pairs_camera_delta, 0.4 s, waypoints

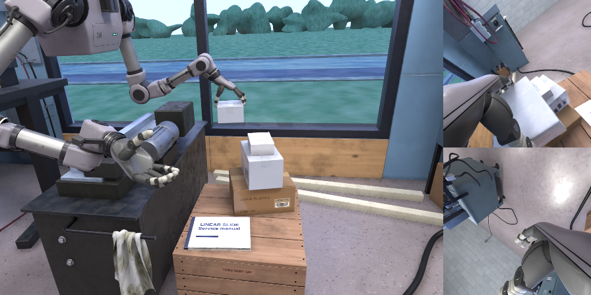R -140 19 632, 78 -26 -57, 35 94 5, 88, tips 15 -5 124, 25 98 125, 5 98 126, -15 99 121, -38 95 107. L 30 -201 1384, 2 93 37, -100 2 3, 96, tips 15 7 123, 28 -122 114, 5 -122 117, -18 -122 112, -41 -106 100. Base. Camera 1143, -4 -93 -37

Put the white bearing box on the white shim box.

R: position x=+1 y=+0 z=+0 rotation rx=+0.1 ry=+0.2 rz=-0.1 grip=+1 thumb thumb_x=+0 thumb_y=+0 thumb_z=+0 index index_x=+0 index_y=+0 index_z=+0 middle middle_x=+0 middle_y=+1 middle_z=-1 ring ring_x=+0 ring_y=+0 ring_z=+0 little little_x=+0 little_y=+2 little_z=-1 | L: position x=+77 y=+18 z=-9 rotation rx=-0.8 ry=+0.4 rz=-0.4 thumb thumb_x=+3 thumb_y=-45 thumb_z=-1 index index_x=+3 index_y=+19 index_z=+8 middle middle_x=+0 middle_y=+12 middle_z=+3 ring ring_x=-4 ring_y=+7 ring_z=+3 little little_x=+0 little_y=-1 little_z=+0 | base forward=-1 left=+0 turn_left=+0.0
